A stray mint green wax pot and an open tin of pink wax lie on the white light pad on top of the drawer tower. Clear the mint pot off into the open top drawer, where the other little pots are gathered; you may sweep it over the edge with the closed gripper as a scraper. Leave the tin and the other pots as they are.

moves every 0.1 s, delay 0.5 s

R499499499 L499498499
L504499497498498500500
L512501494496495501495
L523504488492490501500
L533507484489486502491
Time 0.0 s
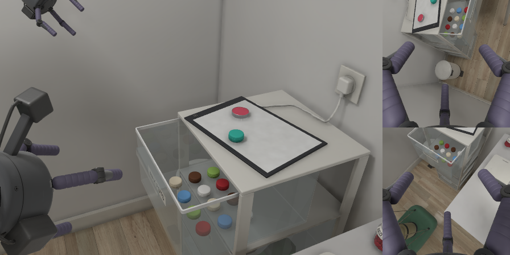C532 R466575335537556575591460485102e382480281 L419574494573560466449513415102e332493453

L539509480486483502500
L542510479485482502488
L542510479485482502500
L542510479485482502497
L542511479485482502500
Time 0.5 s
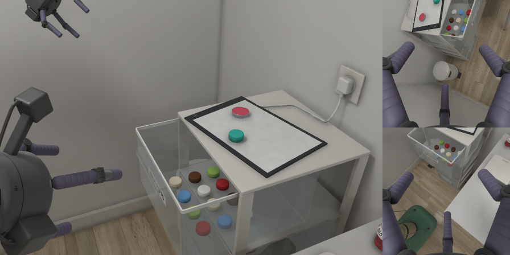C532 R466575335537556575591461485102e382480281 L424575492574558467455507411102e333493453

L541512479485481502497
L541512479485481502500
L541512479485481503496
L541513478484482503500
L542512479485482502497
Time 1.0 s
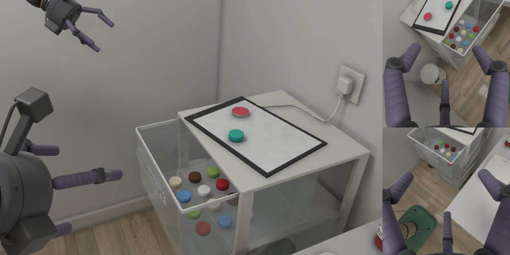C532 R466575335537556575591461485102e382480281 L442580484580555475480485403087e339495452

L541513479485482502500
L541513479485481502497
L541514479485481502500
L541514479485481502497
L541514480485482502500
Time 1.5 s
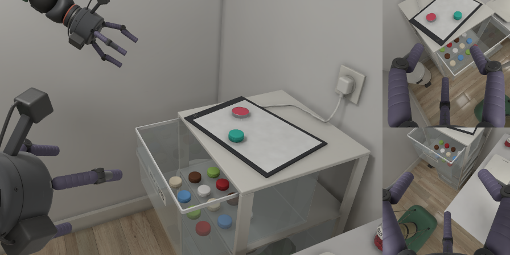C532 R466575335537556575591461485102e382480281 L460585475583554485507463407077e349497451

L541514480485482502500
R499498500 L540515480485482502500
L540516480485481502500
L540516481485481502500
L540517481485481502500
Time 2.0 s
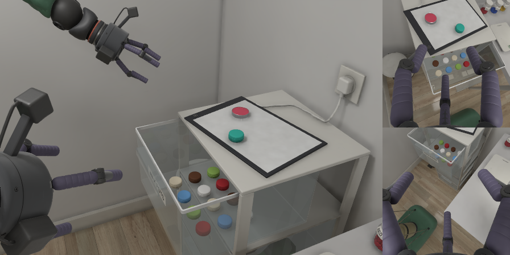C532 R466576335537556575591461485102e382480281 L478592466583555495532444424069e361503448

L541517482485482502500
L540518482485482502500
L540518483485482502500
L540519483485481502500
L540520484485481502500
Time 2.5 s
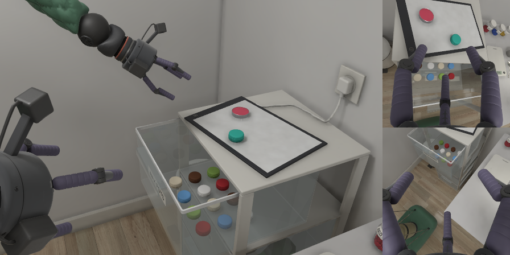C532 R466575335537556575591461485102e381480281 L496600457581558505552431449069e375512441

L539522486485481502500
L537521490486483501500
L533521493487484501500
L526518497489487501500
L518514500492490501500
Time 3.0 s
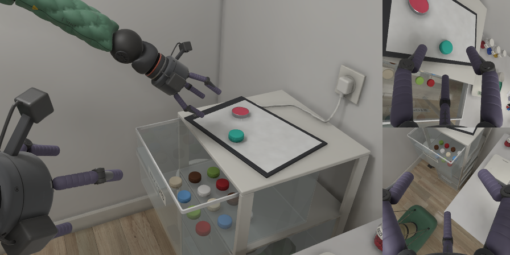C532 R466575335537556575591461485102e381480281 L513608450576564512565426482069e388527431

L510508501495493500500
L504503501
hold
hold
hold
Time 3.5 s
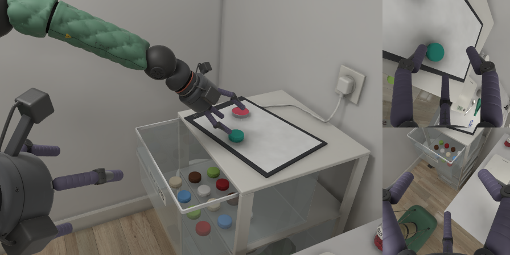C532 R466575335537556575591461485102e381480281 L528618446570569517568428512069e403544424

hold
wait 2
L497497501
hold
L497497501
hold
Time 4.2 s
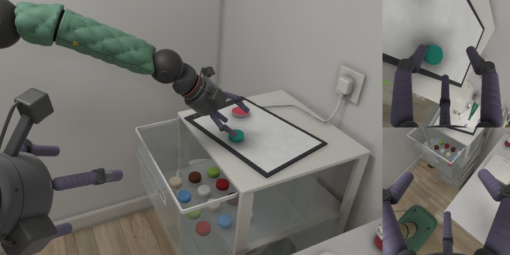C532 R466575335537556575591461485102e381480281 L530620446570570518567428517069e406549422

hold
L502505501
L506513502
L508518503
L508518503
L506512503
L503508502500500500472
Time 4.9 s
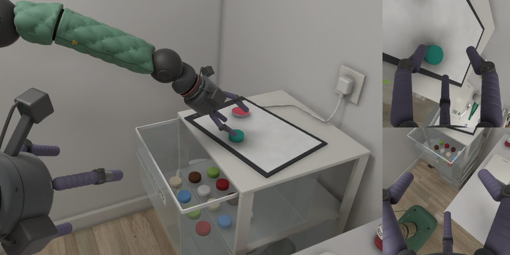C532 R466575335537556575591461485102e381480281 L530620446570569518567428517069e405549422

L501504501
L500502501
hold
hold
hold
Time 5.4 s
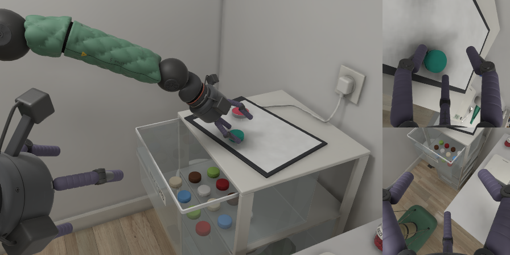C532 R466575335537556575591461485102e381480281 L533627447570570518568428517069e409556422

hold
hold
L499499500500500500504
hold
hold
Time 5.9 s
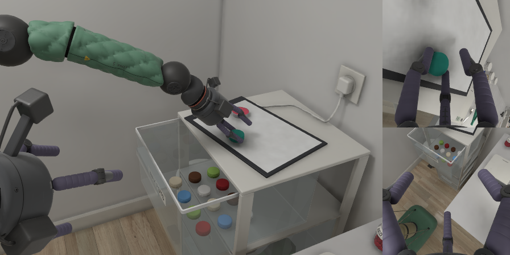C532 R466575335537556575591461485102e381480281 L534628447569570518568428517048e410558422

L498499500
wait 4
L497491500499499501500
L493483499499498503500
L483475496497496507500
L471472492495494511500
L458479487492492514500
L449487484491491516500
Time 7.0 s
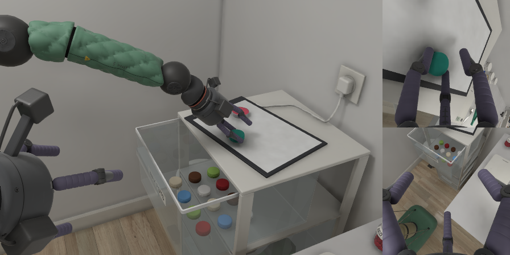C532 R466575335537556575591461485102e381480281 L534628447569570518568428517048e410558422

L444497483491490517500
L442504482491490518500
L443511482491490518500
L446518484491490518500e493492500
L457524488492491516500
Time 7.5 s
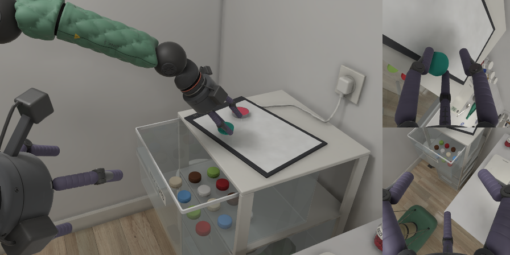C532 R466575335536556575591461485102e381480281 L525620444559579518574439527048e407546422

L470527492493493513500
L484520496496496509500
hold
L497501500499499501500
hold
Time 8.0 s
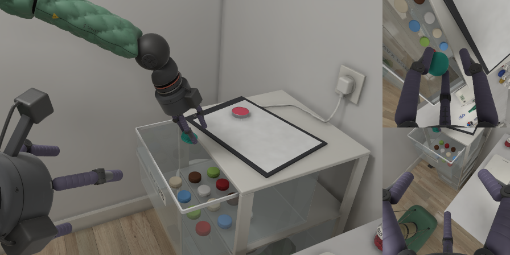C532 R466575335537556575591461485102e381480281 L502624437535593514581463545048e400533422

hold
hold
hold
hold
L499498500
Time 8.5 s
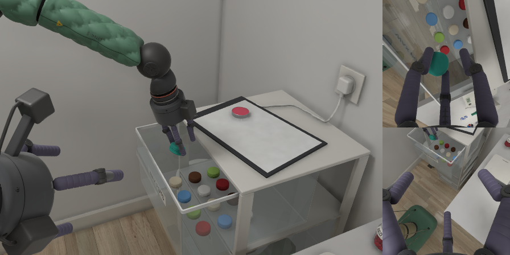C532 R466575335537556575591461485102e381480281 L496630436525596511582473550048e401537422

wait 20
L499511501500500502500
L499524501499500504500
L499541501498500506500
L499549501497500506500
L498554501497500506500
L497555501497500506500
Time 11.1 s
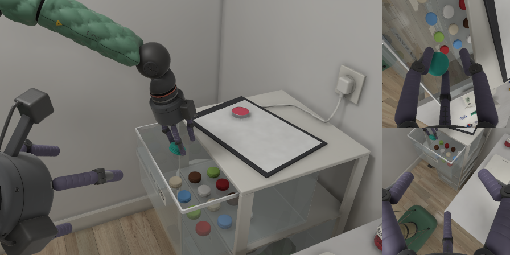C532 R466575335537556575591461485102e381480281 L496630436525596510582473551048e401536422

L497555500497500505500
L498556500498500504500
L498556500499500503500
L498555500
L498547500
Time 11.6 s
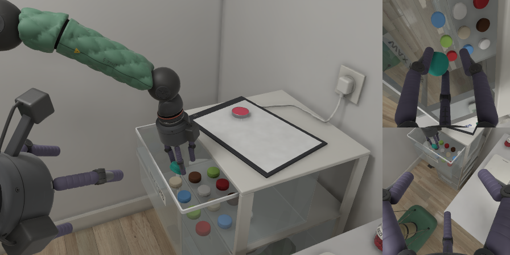C532 R466575335537556575591461485102e381480281 L496649436516598507584483551048e407550422

L498537500500500499506
L499524500500500499500
L498515500e501522496
L496509499499500501500e501514498
L494506498499500502500e502509499
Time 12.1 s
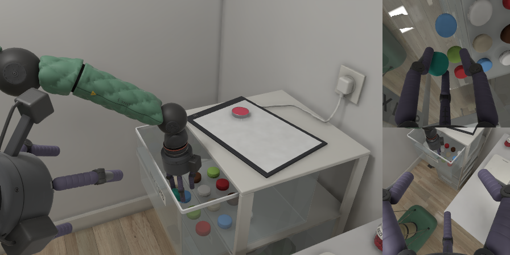C532 R466575335537556575591461485102e381480281 L496674436510599505585489552048e411574420

L493504497499500503500
L491505496499500503500
L491506495
L492505496499500502500
hold
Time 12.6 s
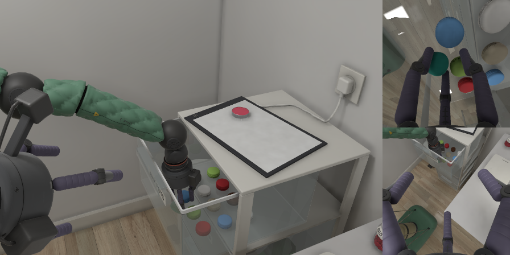C532 R466575335537556575591461485102e381480281 L496683436510599504585490552048e411587417

hold
hold
L495503498499500501510
L495503498499500500508
hold
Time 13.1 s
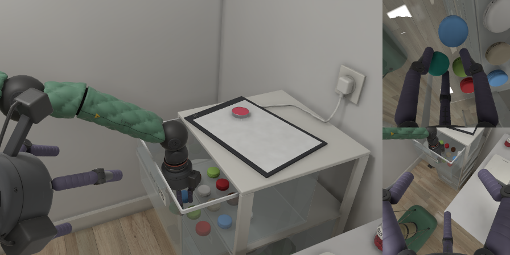C532 R466575335537556575591461485102e381480281 L495684435507600503585492552048e412588417

hold
hold
L498497500500500500500
L498495500
L498486500
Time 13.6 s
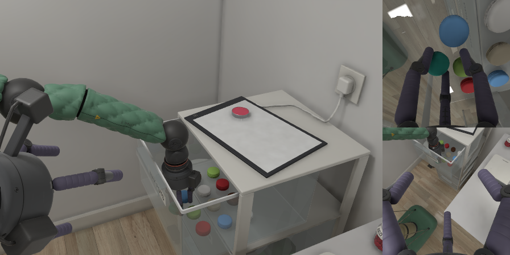C532 R466575335537556575591461485102e382480281 L495684435507600503585493552048e412589416

L500473502501500499500
L502454504502500497500e506440517
L504440504502500495500
L503431503502500495500
L501428502502500495500
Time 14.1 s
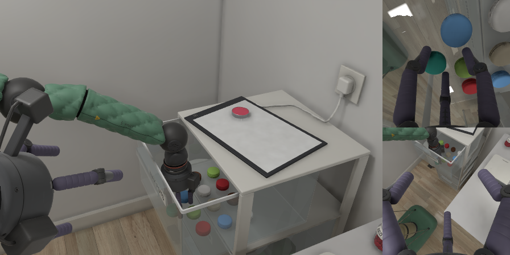C532 R466575335537556575591461485102e381480281 L494685435506600502585493552056e411589417

L499428501502500494500
L499428500503500492500
L496428499503500492500
L492429498504500491540
L487430495504500491540
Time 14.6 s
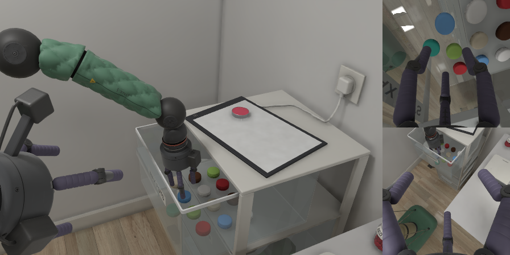C532 R466575335537556575591461485102e381480281 L496664436512599505585487552056e412565423

L481433493504500490540
L479442491504500491540
L479454492503500492536
L485472494
hold
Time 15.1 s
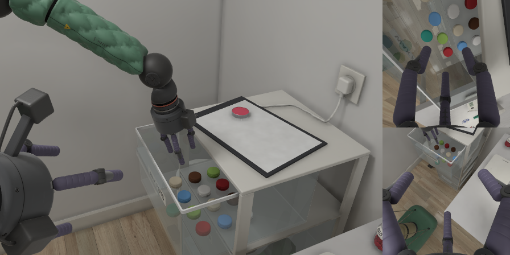C532 R466575335536556575591461485102e381480281 L495634435524597510582474551056e405535425

hold
hold
hold
hold
hold
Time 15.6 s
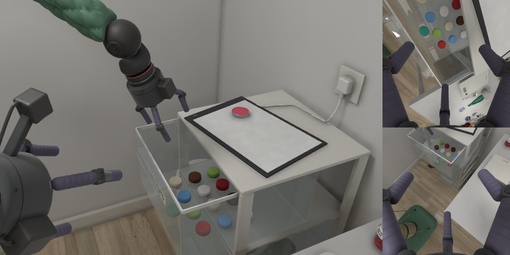C532 R466575335537556575591461485102e381480281 L488614432535593515579463549102e391513425

hold
hold
L499498501
hold
hold
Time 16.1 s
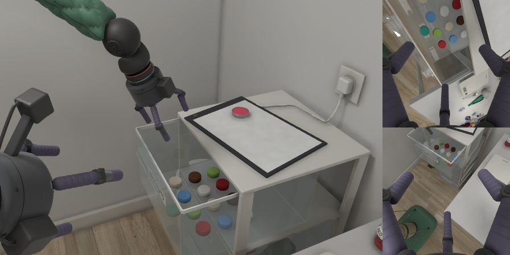C532 R466575335537556575591461485102e381480281 L488614432534593515579463549102e391512425

hold
hold
hold
hold
hold
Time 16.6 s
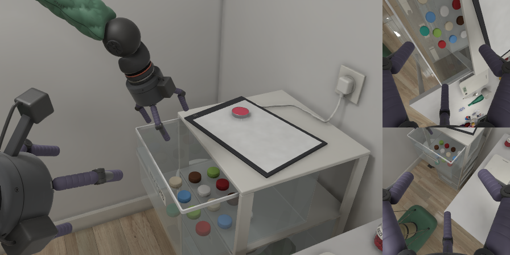C532 R466575335537556575591461485102e381480281 L488614432534593515579463549102e391512425

hold
hold
hold
hold
hold
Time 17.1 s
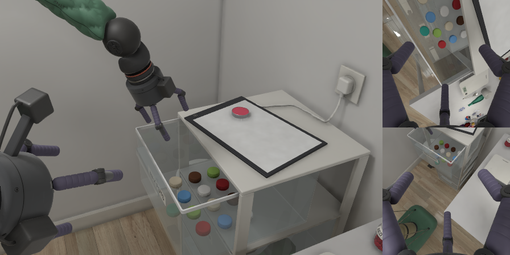C532 R466575335537556575591461485102e381480281 L488614432534593515579463549102e391512425

done
